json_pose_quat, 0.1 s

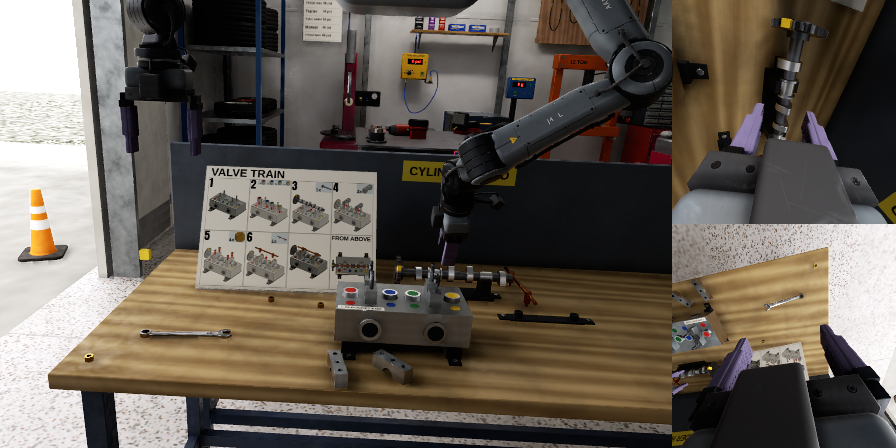R 294 -397 369, 0 0 -100, 0 -100 0, 94. L 23 135 123, -41 0 -91, -91 -1 41, 54. Base. Camera 1118 -81 495, -96 -3 -28, -5 100 4
{"right": {"position": [0.294, -0.397, 0.369], "rotation": [0.001, -1.000, 0.000, 0.000], "gripper": 0.094}, "left": {"position": [0.023, 0.135, 0.123], "rotation": [0.148, 0.693, -0.689, -0.151], "gripper": 0.054}, "base": [0.000, 0.000, 0.000]}

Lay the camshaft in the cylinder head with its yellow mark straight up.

{"left": {"position": [0.010, 0.145, 0.099], "rotation": [0.161, 0.691, -0.686, -0.163]}}
